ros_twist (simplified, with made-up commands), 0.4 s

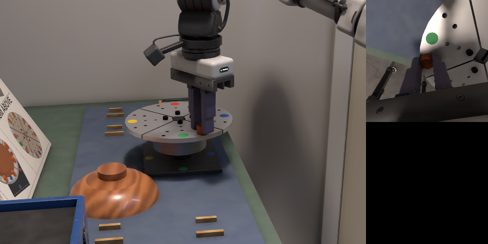R 614 70 112, 0 1 -100, 66 -75 0, 19. Camera 589 959 446, 6 -94 -35, -100 -6 -3

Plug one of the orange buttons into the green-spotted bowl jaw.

twist: {linear: {x: 0.000, y: 0.000, z: -0.002}, angular: {x: 0.00, y: 0.00, z: 0.00}}
gripper: {position: 0.034}
